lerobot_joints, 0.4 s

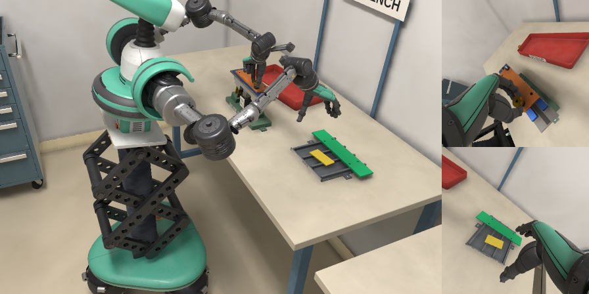R joints 86 87 -57 110 82 -75 23, 495 -402 1069, 1 0 -100, 100 0 1, 96, tips 15 -12 123, 21 106 124, 4 106 125, -13 107 122, -28 104 102. L joints 124 -11 -103 70 101 -115 148, 454 -78 1044, 0 0 -100, -26 -97 0, 20, tips 15 -28 124, 24 -63 125, 6 -63 125, -11 -43 55, -22 -42 51. Torso joints 228. Base. Camera -255 -1315 1750, 34 74 -58, 92 -40 2
{"right_j1.pos": 85.9, "right_j2.pos": 87.1, "right_j3.pos": -57.5, "right_j4.pos": 109.5, "right_j5.pos": 82.0, "right_j6.pos": -74.6, "right_j7.pos": 22.7, "right_grip.pos": 100, "right_thumb_x.pos": 14.9, "right_thumb_y.pos": -12.0, "right_thumb_z.pos": 123.1, "right_index_x.pos": 21.1, "right_index_y.pos": 105.6, "right_index_z.pos": 124.2, "right_middle_x.pos": 3.9, "right_middle_y.pos": 106.3, "right_middle_z.pos": 125.3, "right_ring_x.pos": -12.5, "right_ring_y.pos": 106.7, "right_ring_z.pos": 121.6, "right_little_x.pos": -28.2, "right_little_y.pos": 104.4, "right_little_z.pos": 102.2, "left_j1.pos": 124.2, "left_j2.pos": -11.0, "left_j3.pos": -103.0, "left_j4.pos": 69.7, "left_j5.pos": 101.5, "left_j6.pos": -115.3, "left_j7.pos": 148.0, "left_grip.pos": 21, "left_thumb_x.pos": 14.8, "left_thumb_y.pos": -28.2, "left_thumb_z.pos": 124.2, "left_index_x.pos": 24.3, "left_index_y.pos": -62.9, "left_index_z.pos": 125.1, "left_middle_x.pos": 6.5, "left_middle_y.pos": -63.2, "left_middle_z.pos": 125.0, "left_ring_x.pos": -10.6, "left_ring_y.pos": -43.4, "left_ring_z.pos": 55.4, "left_little_x.pos": -22.1, "left_little_y.pos": -41.9, "left_little_z.pos": 50.7, "t1.pos": 228.4, "forward.pos": 0.0, "left.pos": 0.0, "turn_left.pos": 0.0}

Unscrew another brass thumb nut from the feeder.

{"right_j1.pos": 85.8, "right_j2.pos": 87.2, "right_j3.pos": -57.6, "right_j4.pos": 109.6, "right_j5.pos": 82.0, "right_j6.pos": -74.4, "right_j7.pos": 22.7, "right_grip.pos": 100, "right_thumb_x.pos": 14.9, "right_thumb_y.pos": -12.0, "right_thumb_z.pos": 123.1, "right_index_x.pos": 21.1, "right_index_y.pos": 105.6, "right_index_z.pos": 124.3, "right_middle_x.pos": 3.9, "right_middle_y.pos": 106.3, "right_middle_z.pos": 125.3, "right_ring_x.pos": -12.6, "right_ring_y.pos": 106.7, "right_ring_z.pos": 121.6, "right_little_x.pos": -28.2, "right_little_y.pos": 104.3, "right_little_z.pos": 102.2, "left_j1.pos": 125.6, "left_j2.pos": -14.0, "left_j3.pos": -106.9, "left_j4.pos": 63.8, "left_j5.pos": 108.6, "left_j6.pos": -116.0, "left_j7.pos": 153.2, "left_grip.pos": 5, "left_thumb_x.pos": 16.9, "left_thumb_y.pos": -40.3, "left_thumb_z.pos": 121.1, "left_index_x.pos": 22.8, "left_index_y.pos": -55.5, "left_index_z.pos": 122.9, "left_middle_x.pos": 6.1, "left_middle_y.pos": -58.1, "left_middle_z.pos": 122.3, "left_ring_x.pos": -10.8, "left_ring_y.pos": -43.7, "left_ring_z.pos": 55.2, "left_little_x.pos": -21.3, "left_little_y.pos": -41.1, "left_little_z.pos": 51.4, "t1.pos": 229.2, "forward.pos": 0.0, "left.pos": -0.1, "turn_left.pos": 0.0}
